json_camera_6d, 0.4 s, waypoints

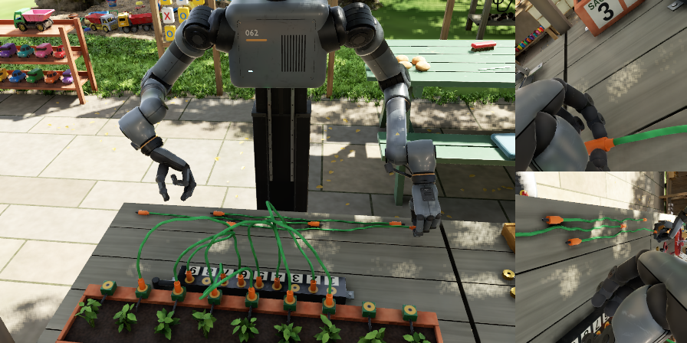R -228 67 1207, 4 99 -10, 95 -1 31, 30, tips 17 24 123, 26 70 124, 6 70 124, -13 40 67. L 447 169 1229, 3 83 55, -3 -55 83, 0, tips 16 -34 106, 25 -56 108, 6 -45 63, -14 -42 56. Base. Camera 879, -4 -83 -56
{"right": {"position": [-0.228, 0.067, 1.207], "rotation": [-0.307, 0.103, 0.946, 0.951, -0.008, 0.309], "gripper": 0.030, "thumb": [0.017, 0.024, 0.123], "index": [0.026, 0.070, 0.124], "middle": [0.006, 0.070, 0.124], "ring": [-0.013, 0.040, 0.067]}, "left": {"position": [0.447, 0.169, 1.229], "rotation": [-0.999, 0.042, -0.008, -0.030, -0.551, 0.834], "gripper": 0.000, "thumb": [0.016, -0.034, 0.106], "index": [0.025, -0.056, 0.108], "middle": [0.006, -0.045, 0.063], "ring": [-0.014, -0.042, 0.056]}, "base": [0.000, 0.000, 0.000]}

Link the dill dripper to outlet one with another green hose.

{"right": {"position": [-0.228, 0.068, 1.207], "rotation": [-0.307, 0.102, 0.946, 0.951, -0.009, 0.309], "gripper": 0.030, "thumb": [0.017, 0.024, 0.123], "index": [0.025, 0.070, 0.124], "middle": [0.006, 0.070, 0.124], "ring": [-0.013, 0.040, 0.067]}, "left": {"position": [0.348, 0.125, 1.115], "rotation": [-0.996, -0.089, -0.010, 0.035, -0.492, 0.870], "gripper": 0.000, "thumb": [0.020, -0.047, 0.101], "index": [0.024, -0.043, 0.100], "middle": [0.006, -0.045, 0.063], "ring": [-0.013, -0.043, 0.056]}, "base": [0.000, 0.000, 0.000]}
